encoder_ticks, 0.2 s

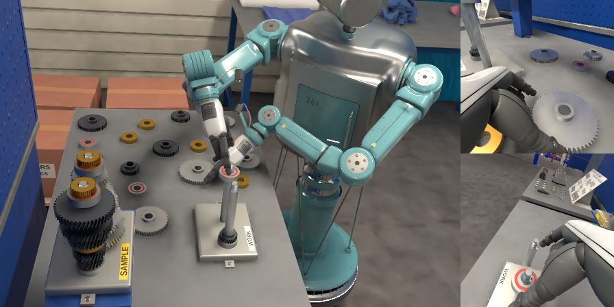R joints 80 14 -30 77 63 -90 19, 620 -62 226, -20 37 -91, 88 48 0, 71, tips 15 -12 123, 15 106 123, 6 44 75. L joints 62 -8 -84 94 1 -85 125, 461 -200 31, 21 -61 -77, -94 -33 0, 64, tips 15 6 124, 15 -100 125, 7 -44 74. Torso joints 219. Base. Camera 1452 382 879, -73 -39 -57, -52 85 10
2956,2212,1708,2927,2759,1021,2269,71,15,-12,123,15,106,123,6,44,75,2755,1960,1091,3123,2059,1076,3473,64,15,6,124,15,-100,125,7,-44,74,219,0,0,2048

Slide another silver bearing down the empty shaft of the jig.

2956,2212,1708,2927,2759,1021,2269,68,15,-8,124,15,102,124,6,44,74,2755,1960,1091,3122,2058,1076,3473,64,15,6,124,15,-100,125,7,-44,74,219,0,0,2048
